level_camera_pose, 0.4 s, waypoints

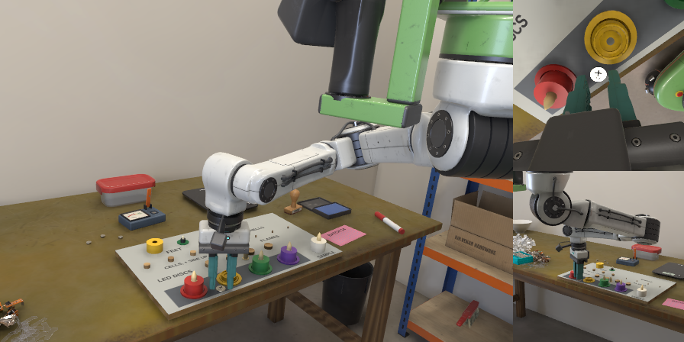R -37 454 720, 0 100 0, 99 0 14, 24. Camera 1234, 2 29 96, 100 -7 0
R491613430500600500599500514024

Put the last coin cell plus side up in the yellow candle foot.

R491616430
